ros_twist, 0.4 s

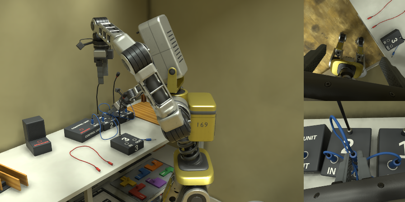R 418 -621 897, 68 -30 -67, -40 -92 0, 13. L 341 18 1322, 0 0 -100, 0 -100 0, 110. Base. Camera 121 1265 1688, 2 -93 -35, -100 -2 0

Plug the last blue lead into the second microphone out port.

right_twist: {linear: {x: 0.000, y: -0.001, z: -0.002}, angular: {x: 0.00, y: -0.01, z: 0.00}}
right_gripper: {position: 0.000}
left_twist: {linear: {x: 0.000, y: 0.000, z: 0.000}, angular: {x: 0.00, y: 0.00, z: 0.00}}
left_gripper: {position: 0.110}
cmd_vel: {linear: {x: 0.000, y: 0.000}, angular: {z: 0.000}}
